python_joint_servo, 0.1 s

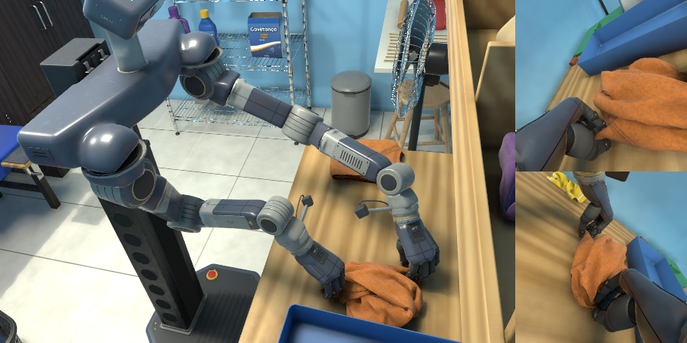R joints -80 30 80 105 -34 -71 4, 479 -128 19, 1 0 -100, 97 -23 1, 8, tips 15 36 125, 21 60 126, 4 57 125, -12 56 122, -28 58 109. L joints -5 66 -55 30 68 -51 -34, 661 -55 18, 1 0 -100, -58 82 -1, 6, tips 15 -35 125, 21 -55 126, 4 -57 125, -12 -57 122, -28 -58 109. Torso joints 555. Base. Camera 605 -729 922, -30 70 -65, 95 30 -12
right.servo_j([-1.389, 0.529, 1.393, 1.840, -0.585, -1.236, 0.064])
right.gripper.move(0.008)
right.move_thumb(0.015, 0.036, 0.125)
right.move_index(0.021, 0.060, 0.126)
right.move_middle(0.004, 0.057, 0.125)
right.move_ring(-0.012, 0.056, 0.122)
right.move_little(-0.028, 0.058, 0.109)
left.servo_j([-0.080, 1.145, -0.959, 0.523, 1.189, -0.897, -0.591])
left.gripper.move(0.006)
left.move_thumb(0.015, -0.035, 0.125)
left.move_index(0.021, -0.055, 0.126)
left.move_middle(0.004, -0.057, 0.125)
left.move_ring(-0.012, -0.057, 0.122)
left.move_little(-0.028, -0.058, 0.109)
torso.move(0.555)
base.move(0.000, 0.000, 0.000)

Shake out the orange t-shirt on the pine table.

right.servo_j([-1.389, 0.526, 1.397, 1.835, -0.584, -1.239, 0.064])
right.gripper.move(0.000)
right.move_thumb(0.015, 0.041, 0.125)
right.move_index(0.021, 0.054, 0.125)
right.move_middle(0.004, 0.052, 0.125)
right.move_ring(-0.012, 0.050, 0.122)
right.move_little(-0.028, 0.053, 0.109)
left.servo_j([-0.085, 1.144, -0.957, 0.509, 1.192, -0.898, -0.599])
left.gripper.move(0.000)
left.move_thumb(0.015, -0.042, 0.124)
left.move_index(0.021, -0.047, 0.124)
left.move_middle(0.004, -0.053, 0.125)
left.move_ring(-0.012, -0.051, 0.122)
left.move_little(-0.028, -0.053, 0.109)
